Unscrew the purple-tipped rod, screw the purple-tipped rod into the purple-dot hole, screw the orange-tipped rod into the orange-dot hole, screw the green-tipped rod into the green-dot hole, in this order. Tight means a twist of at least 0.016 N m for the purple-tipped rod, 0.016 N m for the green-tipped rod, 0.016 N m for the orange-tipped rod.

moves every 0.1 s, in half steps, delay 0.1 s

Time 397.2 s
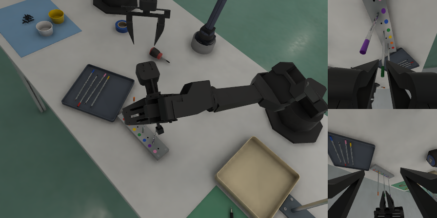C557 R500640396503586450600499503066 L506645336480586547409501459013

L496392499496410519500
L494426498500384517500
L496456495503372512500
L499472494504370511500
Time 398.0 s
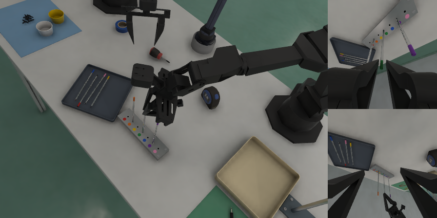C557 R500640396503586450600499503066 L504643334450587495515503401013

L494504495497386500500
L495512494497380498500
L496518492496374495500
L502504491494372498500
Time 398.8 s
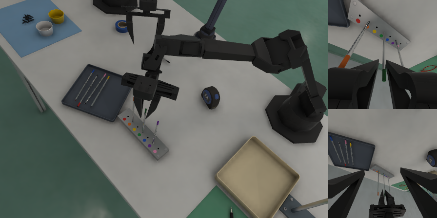C557 R500640396503586450600499503066 L505646332490587452598501481013

L503464500498478506500
hold
hold
L498464499498514509487
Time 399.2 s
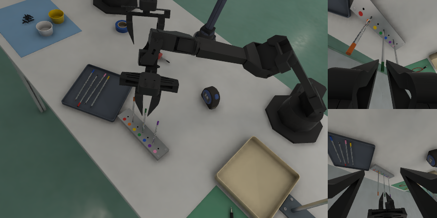C557 R500640396503586450600499503066 L506643332495587450600502494013

L498448499499534512500
L497438500498568513500
L496426502499596514500
L495426504496616515500
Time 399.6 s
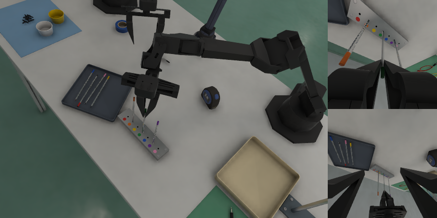C557 R500640396503586450600499503066 L505646332483587454594500466003

L496426505495624516500
L498426506494624518500
L499428504495622516500
L496442502496618515500
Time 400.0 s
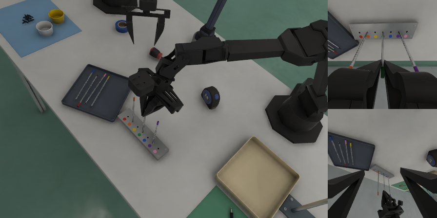C557 R500640396503586450600499503066 L504646333457587475550500413003

L494454501497616510500
L496456499500614510500
L497458500500616510500
L497458500500620510500
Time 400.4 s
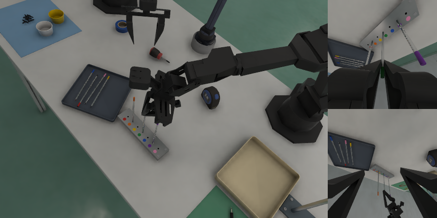C557 R500640396503586450600499503066 L504646334451587507486500401003

L499458502500622510500
L502458501500622510500
L502458501501618508500
L504458498501600508500
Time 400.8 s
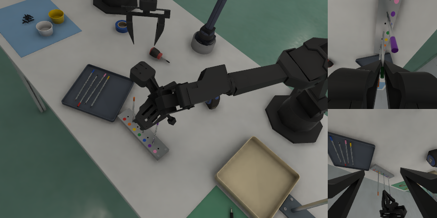C557 R500640396503586450600499503066 L505646336467587536426500432003

L505458496501578508500
L504458495500546510500
L502458494500524510500
hold
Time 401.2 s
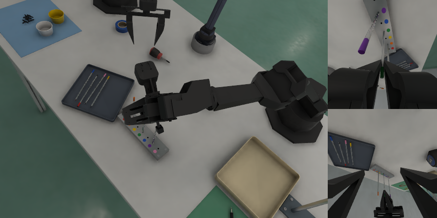C557 R500640396503586450600499503066 L505646336481587546408500461003

L500458493501502508500
hold
L500452493500496510510
L501422496496486515500
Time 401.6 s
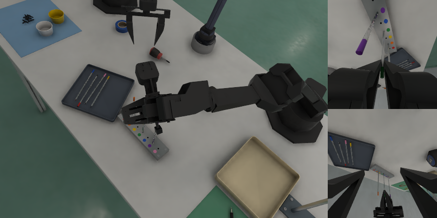C557 R500640396503586450600499503066 L505646336481586547407500463004

L501390496496468519500
L498378499494438521500
L497390500497410520500
L496424499500386517500
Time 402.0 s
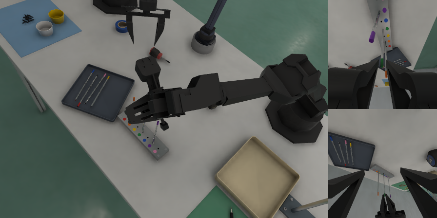C557 R500640396503586450600499503066 L505639335467586539421498439013

L497452498503372512500
L499468494504370511500
L501474496503374510500
L501474498503382510500
